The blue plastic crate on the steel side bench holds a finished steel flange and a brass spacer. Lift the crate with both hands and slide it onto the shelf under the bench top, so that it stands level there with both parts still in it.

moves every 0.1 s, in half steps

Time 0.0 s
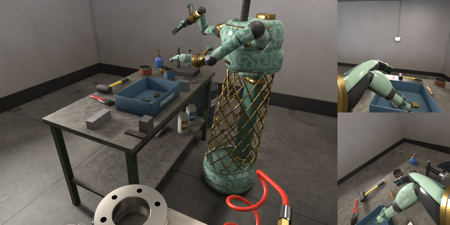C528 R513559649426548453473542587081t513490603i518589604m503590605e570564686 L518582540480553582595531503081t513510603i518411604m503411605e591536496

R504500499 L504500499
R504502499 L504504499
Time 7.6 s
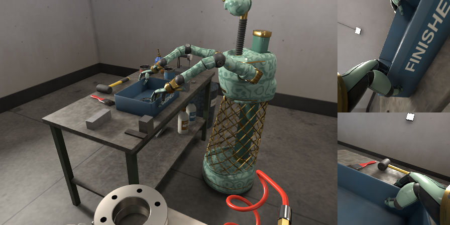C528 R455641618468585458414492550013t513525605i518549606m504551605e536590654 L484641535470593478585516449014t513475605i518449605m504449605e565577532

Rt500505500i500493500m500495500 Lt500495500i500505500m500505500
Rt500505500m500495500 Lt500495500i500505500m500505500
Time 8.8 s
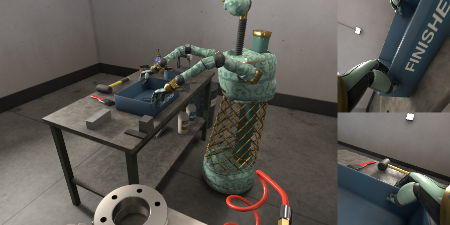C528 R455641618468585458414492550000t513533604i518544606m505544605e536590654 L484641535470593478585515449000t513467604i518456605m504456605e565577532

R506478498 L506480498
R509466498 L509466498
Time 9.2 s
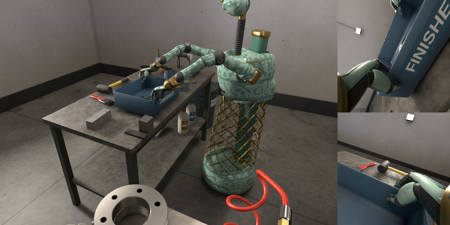C528 R455637617468585458414493550000t512533604i518543606m505544605e537587655 L484637535470593478585515449000t513467604i518456605m504456605e567573533

R526438487 L524438488e507480515
R531446481500502500500 L528446480e509482508
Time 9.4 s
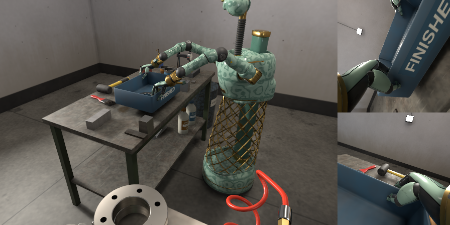C528 R457629616467585458414492551000t512533604i518543606m505544605e538584656 L486629534470593478585516449000t513467604i518456605m504456605e569569534

R528456478 L525458477500502500500e507490499
R524468478 L522470480e503496495
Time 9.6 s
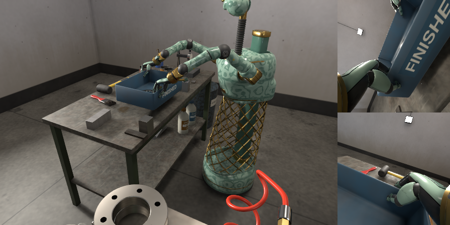C528 R460625614467585458415492551000t512533604i518543606m505544605e539582655 L488625532470593478584516448000t513467604i518456605m504456605e572566533

R520480487 L517482486e498502497
Rt507535478 L511490494e493508501
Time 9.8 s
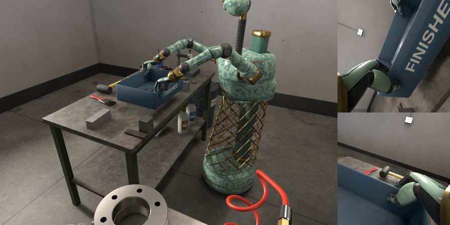C528 R461623612467585458415492551000t512533604i518543606m505544605e540581655 L489623530470593479584515448000t513467604i518456605m504456605e573565532

Le488512504
hold
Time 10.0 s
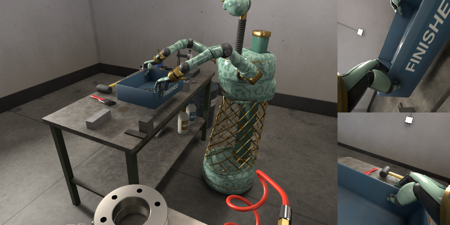C528 R461623612467585458414493551000t512533604i518543606m505544605e540580655 L489623530470593478584515448000t513467604i518456605m504456605e573565532

R507494499
R512490493 L512492496
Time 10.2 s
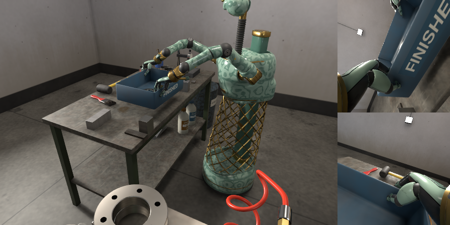C528 R461623612467585458414493551000t513533604i518543606m505544605e540580655 L489623530470593478584515448000t513467604i518456605m504456605e573565532

R520484487 L518484488
R528478480 L527478479
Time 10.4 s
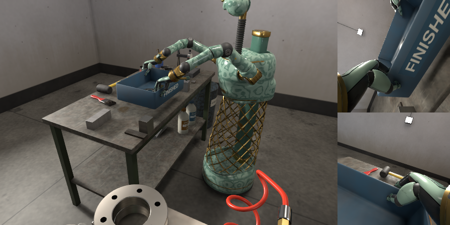C528 R462622611467585458415492551000t512533604i518543606m505544605e540580655 L490622529470593478584515448000t513467604i518456605m504456605e574564532

R537474473500502500500 L533474471501502502500
R545472464500504500500e498492484 L540472463
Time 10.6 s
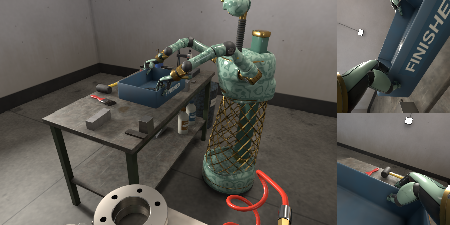C528 R465620608467585458415492552000t513533604i518543606m505544605e541578655 L493620526469593479584516448000t513467604i518456605m504456605e577562529

R554470455e497490480 L545472454498502501500
R561474449500502500500e497482474 L552474446500504500500
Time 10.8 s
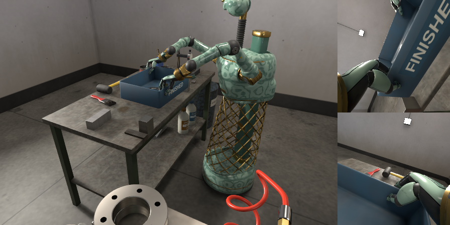C528 R471617604466585459416492553000t512533604i518543606m505544605e541576654 L497617521469593479583516447000t513467604i518456605m504456605e581560526

R571480441500504500500e497478464 L558480438500504500500
R574484436500504500500e497476454 L562484433500504500500
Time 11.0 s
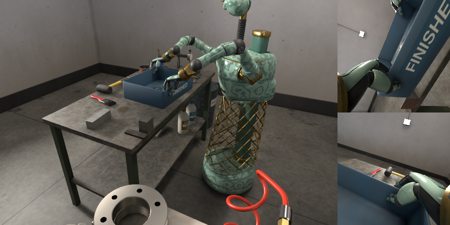C528 R478615597465585460417492555000t512533604i518543606m505544605e541574651 L503615514468593480582516445000t513467604i518456605m504456605e586558521

R574486436500504500500 L560486431500504500500
R573482437 L560480434500504500500
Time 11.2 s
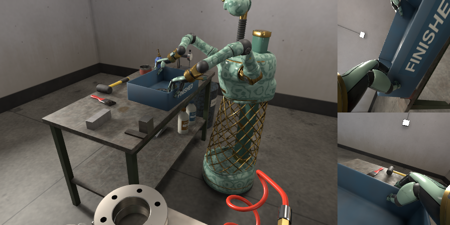C528 R485614590465585460418492556000t513533604i518543606m505544605e542570646 L509614506468593481581517444000t513467604i518456605m504456605e591558516

R570472437500502500500 L561472436
R568466438 L563464437499502498500e525500483
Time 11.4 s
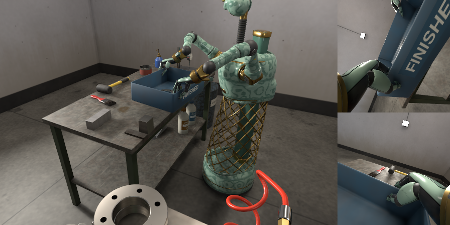C528 R493611583464585461418491557000t513533604i518543606m505544605e543567640 L515612498467593481581517443000t513467604i518456605m504456605e596557512

R567464439 L564464439e523502484
R565468438499500498500 L565466440e525506480
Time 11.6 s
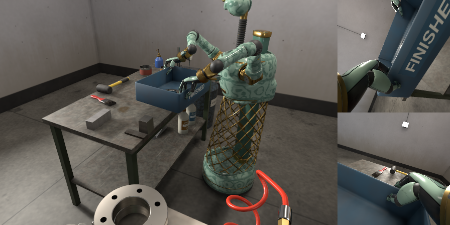C528 R500608576464585461418491557000t513533604i518543606m505544605e545564634 L522608491468593481580516443000t513467604i518456605m504456605e600557511

R567472436 L567470439e524510478
R567474436 L567474436e520514477
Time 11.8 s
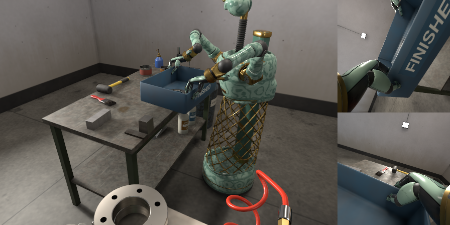C528 R507605568464585461418492557000t513533604i518543606m505544605e547562627 L529605484468593481580516443000t513467604i518457605m504456605e605558508

R567478436 L568476438e516516475
R564484442 L565480443e513520474
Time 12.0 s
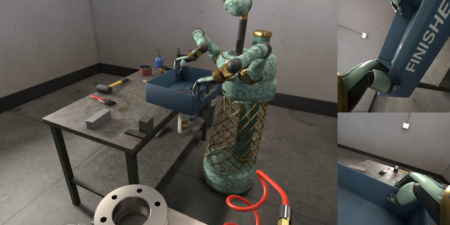C528 R514603560464585461418492557000t513533604i518543606m505544605e550560620 L536603476468593481580516443000t513467604i518457605m504456605e608559506

R557488450t508535478m499487493 L558486451e507522474
R547490460 L549488459e501522476
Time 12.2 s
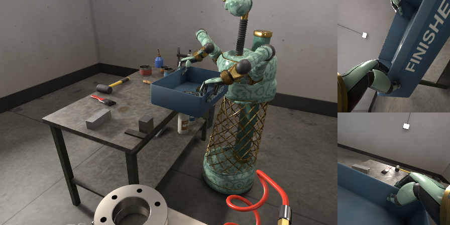C528 R520602554464585461418492557000t513533604i518543606m505544605e553560613 L542603469468593481580516443000t513467604i518457605m504456605e611561503

R538492467 L539490469e497522480
R528494478 L531492481e495520484
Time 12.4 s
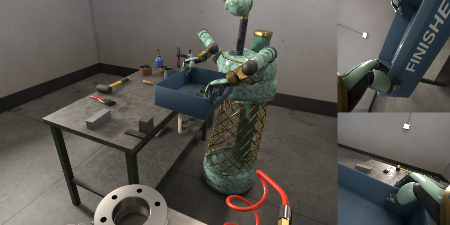C528 R524602550464585461418492557000t513533604i518543606m506544605e556560609 L547602465468593481580516443000t513467604i518457605m504456605e611562502

R521496488 L523494490e492516486
R515496496 L513494497
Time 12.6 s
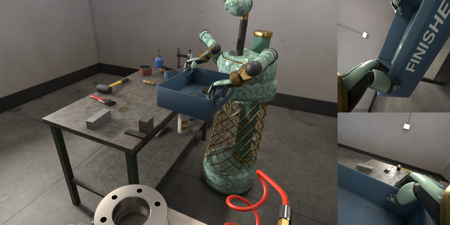C528 R526602547464585461418492557000t513532604i518543606m506544605e557560607 L549602463468593481580516443000t513467604i518456605m504456605e612563501

L508494504
hold
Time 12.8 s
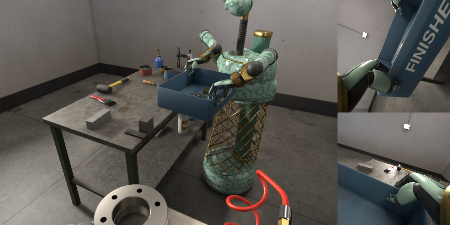C528 R527602547464585461418492557000t513532604i518543606m506544605e557560606 L549602462468593481580516443000t513467604i518456605m504456605e612564500

hold
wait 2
Rm499487492
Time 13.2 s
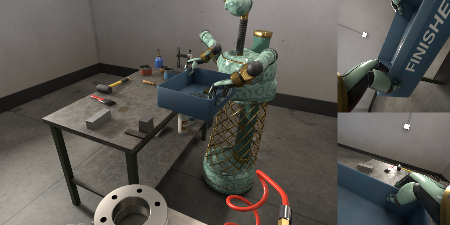C528 R527602547464585461418492557000t513532604i518543606m506544605e557560606 L549602462468593481580516443000t513467604i518456605m504456605e612564500

R502494509
hold
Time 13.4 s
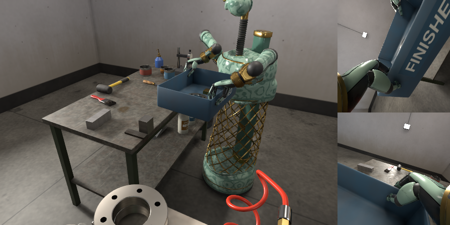C528 R527602547464585461418492557000t513532604i518543606m504544605e557560607 L549602462468593481580516443000t513467604i518456605m504456605e612564501

Rm502490494
hold
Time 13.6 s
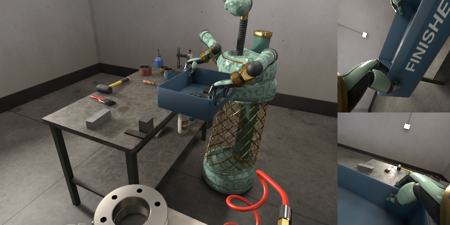C528 R527602547464585461418492557000t513532604i518543606m503544605e557560607 L549602463468593481580516443000t513467604i518456605m504456605e612564501

hold
Rm498486491
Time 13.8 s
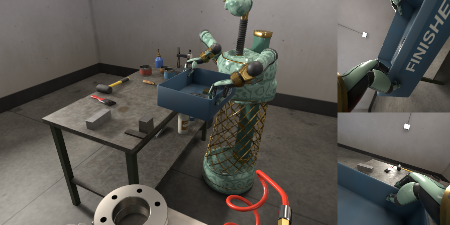C528 R527602547464585461418492557000t514532604i518543606m508544605e557560607 L549602462468593481580516443000t513467604i518456605m504456605e612564501

R503498508 L505498506
R503506508e499518493 L505506506e488520494
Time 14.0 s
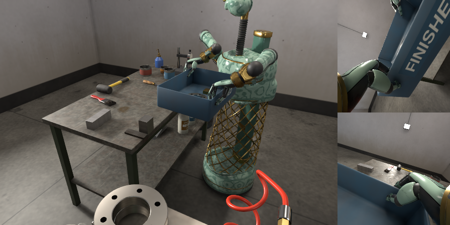C528 R527602547464585461418492557000t513532604i518543606m505544605e557560607 L549602462468593481580516443000t513467604i518456605m504456605e612564500

R503518508t508536477m500489493e499530493 L505516506e488532494
R502526506i497474484m501490494e499538493 L505526506t505466479i497525485m501514492e488540494
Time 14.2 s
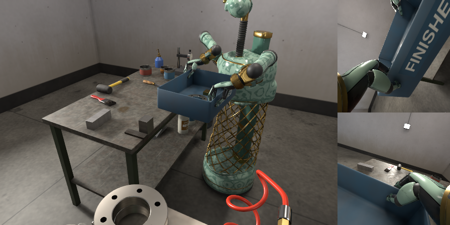C528 R527604547464585461418492557000t513532604i518543606m503544605e557563607 L549605463468593481580516443000t513467604i518456605m504456605e612566501

R502534506e499542493 L504534505e491546495
R503542508m500488493e498546491 L504542505e492550493
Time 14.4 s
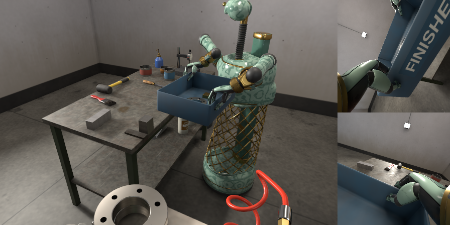C528 R527609547464585461418492557000t513532604i518543606m506544605e557567607 L549609462468593481580516443000t513467604i518456605m503456605e612570500

R503546508m498487492e497548492 L505546506e492550493
R503540508i497474485m499488493e499546493 L505540506e491548495
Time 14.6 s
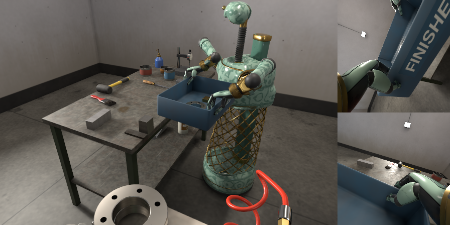C528 R527615547464585461418492557000t513532604i518543606m503543605e556572607 L549615462468593481580516443000t513467604i518456605m503456605e612575500

R503534508m501490495e499544493 L505532506e491548495
R503534508m500489494e499544493 L505532506e491548495
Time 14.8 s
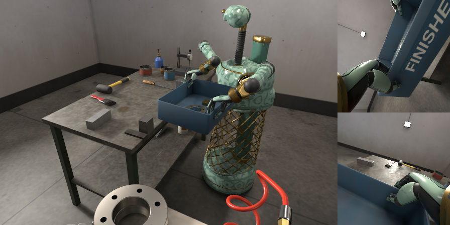C528 R527619547464585461418492557000t513532604i518543606m504544605e557577607 L549619462468593481580516443000t513467604i518456605m503456605e612580500

R502536506e499544493 L505534506e491548495
R502534506m502491495e499544493 L504534505e491548495
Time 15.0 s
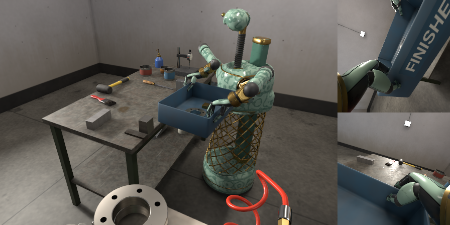C528 R527624547464585461418492557000t513532604i518543606m501544605e557581606 L549624463468593481580516443000t513467604i518456605m503456605e612584500

R502534506e498544494 L504534505e491548495
R502532506e501544494 L504532505e491546495
